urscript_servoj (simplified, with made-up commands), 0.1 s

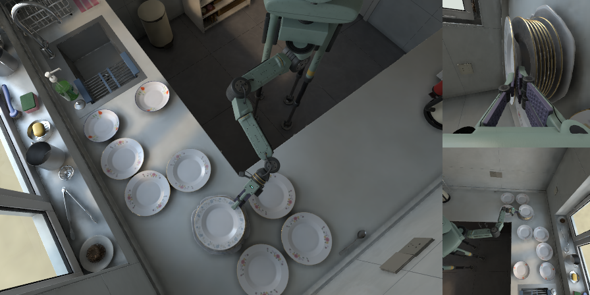R joints 46 101 -105 90 27 -70 8, 978 -152 912, 79 -50 -34, -29 18 -94, 4. Torso joints 606. Base. Camera 1091 -139 2053, -31 -11 -95, -21 98 -5
servoj([0.8052, 1.7578, -1.8314, 1.5726, 0.4794, -1.2182, 0.1462])
rq_move(247)
set_torso([0.606])
set_base([0.000, 0.000, 0.0000])

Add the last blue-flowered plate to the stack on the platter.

servoj([0.8077, 1.7540, -1.8325, 1.5752, 0.4745, -1.2185, 0.1484])
rq_move(217)
